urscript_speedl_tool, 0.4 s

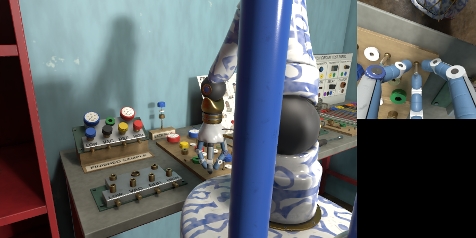R 99 381 743, -1 100 -1, -95 -1 -32, 19, tips 0 -17 147, 15 9 147, -15 9 147. Base. Camera 407, 0 29 96, 100 1 0

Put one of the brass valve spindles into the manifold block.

speedl(in_tool([0.000, 0.000, 0.000, 0.00, 0.00, 0.00]), a=5)
rq_move(238)
set_thumb([0.000, 0.013, -0.001])
set_index([-0.011, -0.008, 0.000])
set_middle([0.013, -0.008, 0.000])
set_base([0.000, 0.000, 0.000])
